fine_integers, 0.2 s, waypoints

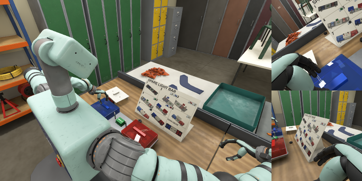R 440 -452 215, -45 54 -71, 76 64 0, 49, tips 12 8 105, 18 70 106, 3 70 105. L 330 332 138, -1 -27 -96, -100 -1 1, 36, tips 13 -14 105, 18 -63 106, 4 -63 105. Base. Camera -92 -409 806, 59 57 -57, 69 -72 -1
43970,-45172,21472,-10127,-21751,-4161,4883,1235,845,10464,1779,6992,10555,313,6985,10506,32999,33212,13795,20855,-20603,2717,3647,1294,-1416,10483,1785,-6343,10582,362,-6303,10541,0,0,0

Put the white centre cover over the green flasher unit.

43972,-45161,21472,-10128,-21752,-4157,4913,1245,848,10466,1775,6998,10552,317,6991,10502,34136,33818,14372,21852,-19539,3028,4367,1301,-1057,10474,1780,-6788,10568,365,-6694,10535,-4,-17,-2
